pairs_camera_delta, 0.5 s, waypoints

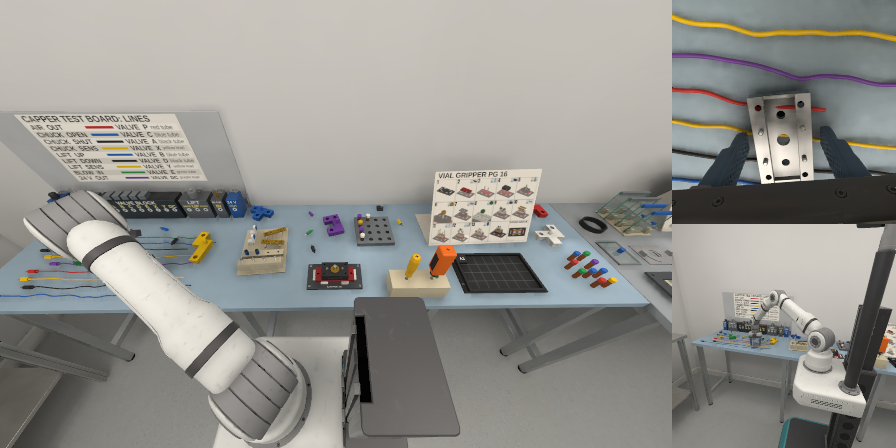R -683 193 818, 0 69 72, 98 -15 14, 72. Base. Head -90 46. Camera 738, 0 -70 -72

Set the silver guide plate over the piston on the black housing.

position x=+0 y=+0 z=+0 grip=-26 | head pan=+0.1 tilt=+0.0
